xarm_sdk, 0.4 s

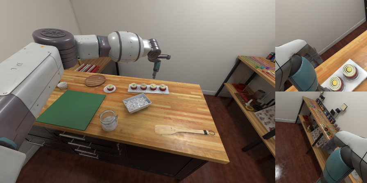R 422 -584 1307, 0 0 -100, 69 -72 0, 119, tips 21 -14 152, 30 130 154, 6 130 155. L 884 25 1087, 0 0 -100, -99 10 0, 77, tips 21 -9 153, 30 -107 155, 6 -107 155. Base. Head 12 41. Camera 149 17 1525, 74 15 -66, 20 -98 0
right.set_servo_cartesian([422.0, -584.4, 1307.4, -179.9, -0.1, 43.7])
right.set_gripper_position(850)
right.move_thumb(21.3, -13.6, 151.9)
right.move_index(29.9, 129.6, 153.6)
right.move_middle(5.8, 130.3, 154.5)
left.set_servo_cartesian([884.1, 25.5, 1087.0, -179.9, 0.2, -95.9])
left.set_gripper_position(553)
left.move_thumb(21.3, -9.0, 152.9)
left.move_index(30.2, -106.6, 154.8)
left.move_middle(5.6, -107.1, 154.8)
base.move(0.0, 0.0, 0.0)
head.move(11.6, 41.2)

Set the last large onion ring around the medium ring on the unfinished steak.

right.set_servo_cartesian([422.0, -584.8, 1307.2, -180.0, 0.0, 43.6])
right.move_thumb(21.2, -13.5, 151.9)
left.set_servo_cartesian([857.6, 105.6, 1124.3, -180.3, 0.2, -95.9])
left.set_gripper_position(555)
left.move_thumb(21.7, -9.0, 153.0)
left.move_index(30.1, -107.0, 154.8)
left.move_middle(5.7, -107.3, 154.9)
base.move(-0.1, 0.1, 0.0)
